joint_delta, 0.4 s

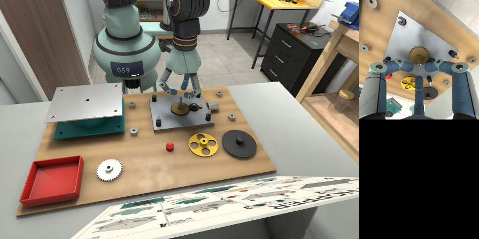R joints -23 24 103 -4 45 -68, 437 190 94, 1 0 -100, -6 100 0, 26, tips 0 -21 133, 18 11 133, -18 11 133. Torso joints 273. Base. Camera 915 94 470, -69 14 -71, 15 99 5

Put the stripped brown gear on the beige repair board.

R503552520494428505499t500500500i500500500m500500500
